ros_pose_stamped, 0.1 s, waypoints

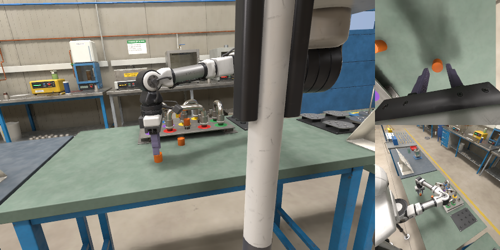R 496 320 48, 0 0 -100, -99 12 0, 42. Base. Camera -150 311 313, 95 -15 -29, -17 -98 -6
pose: {position: {x: 0.4960, y: 0.3196, z: 0.0484}, orientation: {x: -0.665, y: 0.747, z: -0.003, w: 0.001}}
gripper: {position: 0.0419}
base: {forward: 0.0000, left: 0.0000, turn_left: 0.000}

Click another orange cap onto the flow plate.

pose: {position: {x: 0.4957, y: 0.3200, z: 0.0382}, orientation: {x: -0.665, y: 0.747, z: -0.002, w: -0.002}}
base: {forward: 0.0006, left: 0.0004, turn_left: 0.001}
